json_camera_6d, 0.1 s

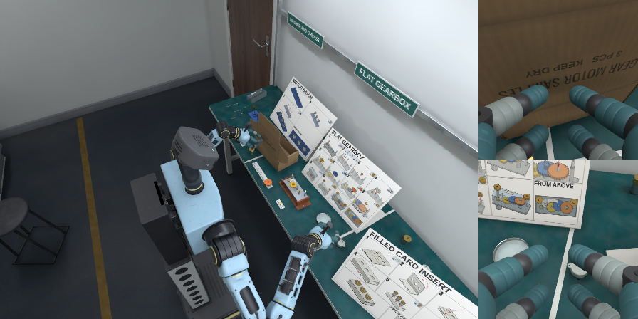R 373 301 1169, 66 -2 75, 61 59 -53, 15, tips 19 -15 131, 19 16 132, -19 15 131, -19 -15 131. L 100 -101 1524, 80 21 56, 25 73 -63, 16, tips 19 16 131, 19 -16 131, -19 -16 131, -19 16 131. Base. Camera 1259, -4 -64 -76
{"right": {"position": [0.373, 0.301, 1.169], "rotation": [0.431, -0.808, -0.402, 0.614, 0.589, -0.525], "gripper": 0.015, "thumb": [0.019, -0.015, 0.131], "index": [0.019, 0.016, 0.132], "middle": [-0.019, 0.015, 0.131], "ring": [-0.019, -0.015, 0.131]}, "left": {"position": [0.100, -0.101, 1.524], "rotation": [0.540, -0.647, -0.538, 0.251, 0.734, -0.631], "gripper": 0.016, "thumb": [0.019, 0.016, 0.131], "index": [0.019, -0.016, 0.131], "middle": [-0.019, -0.016, 0.131], "ring": [-0.019, 0.016, 0.131]}, "base": [0.000, 0.000, 0.000]}

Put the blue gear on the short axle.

{"right": {"position": [0.378, 0.312, 1.161], "rotation": [0.455, -0.795, -0.401, 0.573, 0.606, -0.551], "gripper": 0.014, "thumb": [0.019, -0.015, 0.131], "index": [0.019, 0.016, 0.132], "middle": [-0.019, 0.015, 0.131], "ring": [-0.019, -0.016, 0.131]}, "left": {"position": [0.100, -0.101, 1.524], "rotation": [0.541, -0.647, -0.537, 0.252, 0.734, -0.631], "gripper": 0.016, "thumb": [0.019, 0.016, 0.131], "index": [0.019, -0.015, 0.131], "middle": [-0.019, -0.016, 0.131], "ring": [-0.019, 0.015, 0.131]}, "base": [0.000, 0.000, 0.000]}
